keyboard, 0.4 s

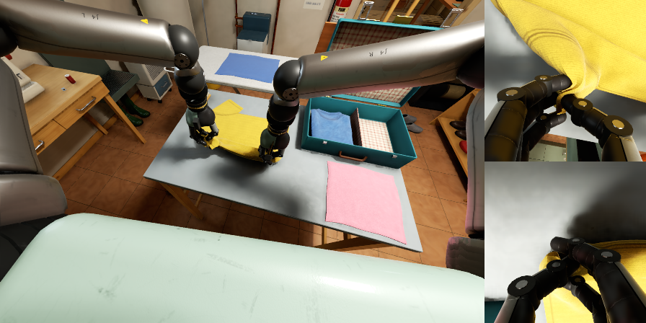R 105 507 334, 0 100 0, -96 0 27, 0, tips 0 6 140, 23 -6 143, 0 19 153, -23 -6 143. L -134 471 396, -1 100 0, 100 1 -9, 1, tips 0 4 143, 23 -4 145, 0 -14 147, -23 -4 144. Base. Head 8 58. Camera 577, 0 85 53, 100 0 0

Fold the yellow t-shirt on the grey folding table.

R> a6 f6 s18 L> a12 f11 s39 q5 x1
